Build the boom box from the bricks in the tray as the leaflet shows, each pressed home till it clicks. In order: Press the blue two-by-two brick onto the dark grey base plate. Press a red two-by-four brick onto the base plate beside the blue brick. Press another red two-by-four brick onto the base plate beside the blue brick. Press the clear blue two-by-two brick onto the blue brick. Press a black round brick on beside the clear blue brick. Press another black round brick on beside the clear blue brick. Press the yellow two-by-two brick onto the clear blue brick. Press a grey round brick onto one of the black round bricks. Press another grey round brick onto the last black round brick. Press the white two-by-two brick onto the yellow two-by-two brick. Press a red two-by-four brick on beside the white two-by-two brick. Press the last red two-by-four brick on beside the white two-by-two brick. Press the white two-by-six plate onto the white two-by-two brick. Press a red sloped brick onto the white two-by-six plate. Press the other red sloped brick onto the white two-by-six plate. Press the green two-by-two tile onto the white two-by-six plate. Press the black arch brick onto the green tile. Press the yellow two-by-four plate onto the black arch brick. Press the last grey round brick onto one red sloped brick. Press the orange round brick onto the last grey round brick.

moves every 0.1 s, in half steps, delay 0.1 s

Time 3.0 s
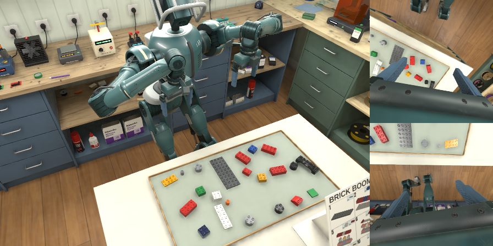C543 R488672456501600500422501438110e423652440 L558664490500600500578500563110e595630552

hold
B501499496
B502498485
B504496471
B506494457
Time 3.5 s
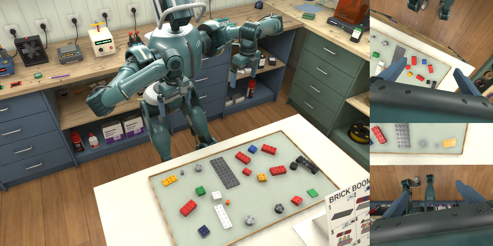C543 R483672454501600500419500442110e417652441 L555664485500600500581500559110e595630545

B508492446
B510490437
B510490432
B510490430
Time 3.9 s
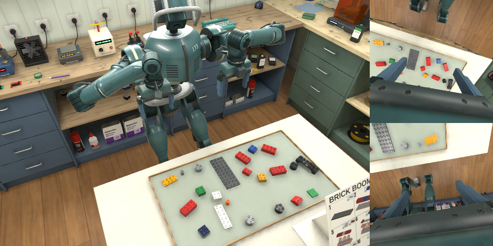C543 R463673450501600500409501458110e395652449 L539664467500600500590500543110e589630518

B510489430
B510490434
B508491441
B507493450
